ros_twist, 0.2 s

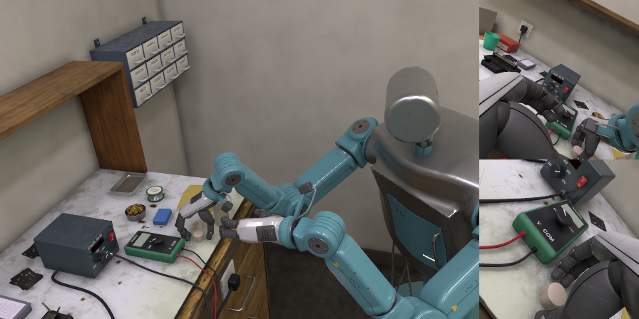R 726 -235 16, 0 0 -100, 85 -53 0, 42, tips 15 18 124, 21 75 125, 4 76 125. L 661 -65 160, -8 -94 -34, -100 9 -1, 64, tips 15 -7 125, 21 -86 126, 4 -86 125. Camera 962 690 772, -33 -81 -49, -90 42 -9

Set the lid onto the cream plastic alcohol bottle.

right_twist: {linear: {x: 0.000, y: 0.002, z: -0.006}, angular: {x: 0.00, y: 0.00, z: 0.00}}
right_gripper: {position: 0.033}
right_thumb: {thumb_x: 0.002, thumb_y: 0.027, thumb_z: -0.001}
right_index: {index_x: 0.000, index_y: -0.023, index_z: -0.001}
right_middle: {middle_x: 0.000, middle_y: -0.029, middle_z: 0.001}
left_twist: {linear: {x: 0.000, y: 0.000, z: 0.000}, angular: {x: 0.00, y: 0.00, z: 0.00}}
left_gripper: {position: 0.064}
left_thumb: {thumb_x: 0.000, thumb_y: 0.000, thumb_z: 0.000}
left_index: {index_x: 0.000, index_y: 0.000, index_z: 0.000}
left_middle: {middle_x: 0.000, middle_y: 0.000, middle_z: 0.000}
